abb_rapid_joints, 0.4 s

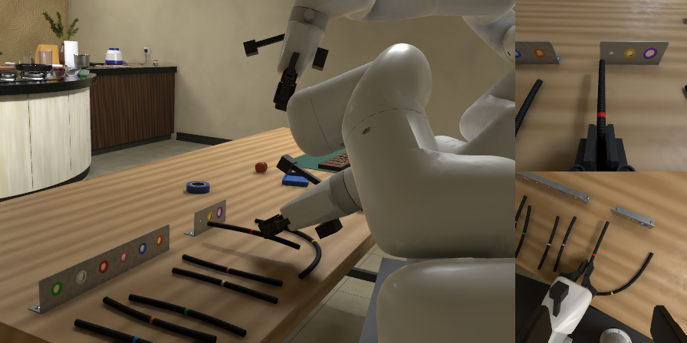R joints 27 -45 -19 134 0 75 0, 372 -278 1102, 18 27 -95, 23 -95 -23, 89. L joints 61 52 33 90 86 -74 -50, 350 -185 879, 83 -13 -55, -16 -99 -1, 8. Camera 93 749 1214, 29 -93 -23, -95 -31 5
T_ROB_R: MoveAbsJ [27.5,-44.5,-19.0,134.3,-0.1,75.0,-0.2], vmax, fine, tool0;
T_ROB_R: g_MoveTo 89.0;
T_ROB_L: MoveAbsJ [61.3,51.8,32.6,90.4,86.4,-74.4,-50.5], vmax, fine, tool0;
T_ROB_L: g_MoveTo 8.1;

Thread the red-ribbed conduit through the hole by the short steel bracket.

T_ROB_L: MoveAbsJ [61.3,51.6,32.6,90.7,86.1,-74.1,-50.1], vmax, fine, tool0;
T_ROB_L: g_MoveTo 0.2;
